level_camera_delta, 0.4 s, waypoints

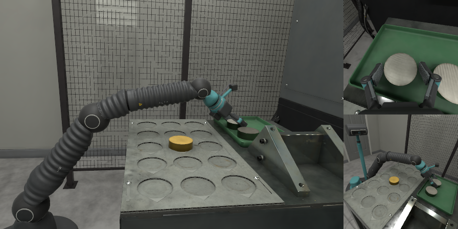R 274 275 934, 72 62 33, 42 0 -91, 85. Camera 1196, 1 26 97, 100 -4 0

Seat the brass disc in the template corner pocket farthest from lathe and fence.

R478470485500503500511
